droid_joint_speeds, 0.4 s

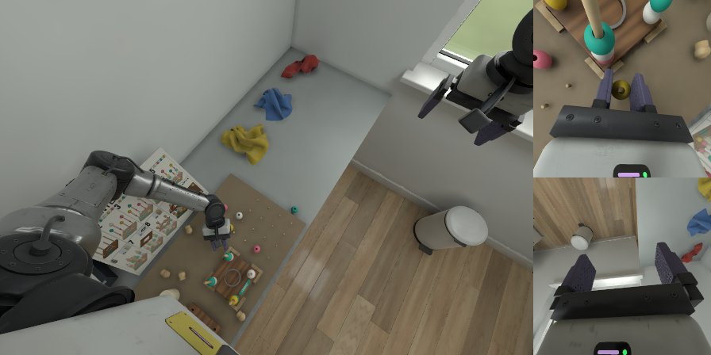R joints 97 23 -86 75 95 -98 53, 611 -110 1448, 0 0 -100, 0 100 0, 94. L joints 26 47 -92 86 94 -49 63, 180 228 893, -51 -43 -75, -64 76 0, 28. Torso joints 746. Base. Camera 207 32 1790, 31 21 -92, 56 -83 0

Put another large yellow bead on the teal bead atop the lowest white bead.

[0.00, 0.00, 0.00, 0.00, 0.00, 0.00, 0.00, 0.00, 0.10, 0.36, -0.16, 0.97, -0.51, 0.07, 0.80, 0.79, -0.002, 0.000, 0.000, 0.000]
